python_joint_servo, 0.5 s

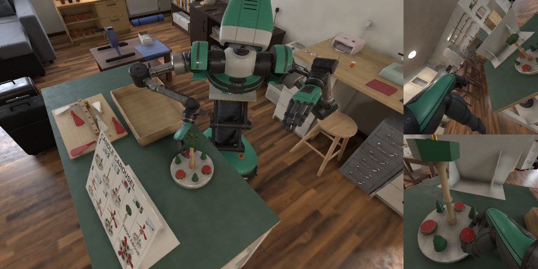R joints 77 75 -76 139 29 -80 131, 507 -226 41, 42 34 -84, 63 -78 0, 22, tips 16 21 125, 16 70 126, 7 45 63, -11 43 56, -22 41 51. L joints 78 38 -20 114 63 -90 1, 556 149 309, 42 -6 -90, -65 67 -35, 96, tips 15 12 123, 21 -106 124, 4 -106 125, -13 -107 122, -28 -104 102. Torso joints 152. Base. Camera 1109 -154 834, -67 -2 -74, -5 100 2
right.servo_j([1.347, 1.316, -1.320, 2.422, 0.504, -1.388, 2.285])
right.gripper.move(0.022)
right.move_thumb(0.016, 0.021, 0.125)
right.move_index(0.016, 0.070, 0.126)
right.move_middle(0.007, 0.045, 0.063)
right.move_ring(-0.011, 0.043, 0.056)
right.move_little(-0.022, 0.041, 0.051)
left.servo_j([1.368, 0.665, -0.351, 1.997, 1.105, -1.577, 0.010])
left.gripper.move(0.096)
left.move_thumb(0.015, 0.012, 0.123)
left.move_index(0.021, -0.106, 0.124)
left.move_middle(0.004, -0.106, 0.125)
left.move_ring(-0.013, -0.107, 0.122)
left.move_little(-0.028, -0.104, 0.102)
torso.move(0.152)
base.move(0.000, 0.000, 0.000)

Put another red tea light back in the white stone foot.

right.servo_j([1.346, 1.315, -1.321, 2.421, 0.505, -1.387, 2.286])
right.gripper.move(0.031)
right.move_thumb(0.015, 0.015, 0.125)
right.move_index(0.015, 0.080, 0.126)
right.move_middle(0.007, 0.043, 0.070)
right.move_ring(-0.010, 0.041, 0.060)
right.move_little(-0.021, 0.040, 0.056)
